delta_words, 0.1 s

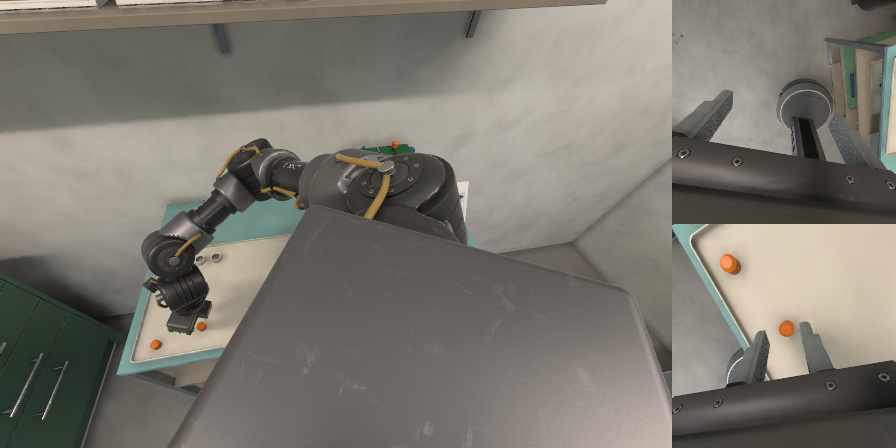R -366 687 244, -31 95 3, 8 0 100, 36. L -563 368 -224, 0 100 0, 34 0 94, 110. Base. Head -70 51. Camera 759, 0 78 63, 100 0 0

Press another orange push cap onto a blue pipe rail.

R right 0 tipaway 0 L right 1 B500500500 E500500
